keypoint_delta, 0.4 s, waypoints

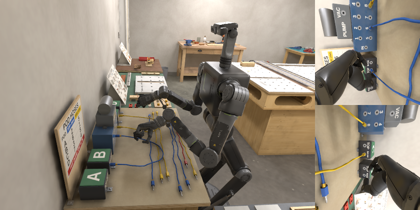R -96 678 1384, -44 68 59, -82 -4 -57, 13, tips 17 27 106, 17 67 108, 6 43 74, -10 40 66, -21 39 59. L -68 678 926, -35 68 -64, 89 4 -45, 13, tips 17 -27 107, 17 -67 108, 6 -44 74, -10 -40 66, -21 -39 59. Base. Camera 784, 2 43 90, 100 -5 0

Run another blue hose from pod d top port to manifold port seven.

R515529510585507511565509536t501499500i500500500m500500500r500500500l500500500 L527529355587508499570510473t499501500i500500500m499500501r500500500l500500499 B500500500
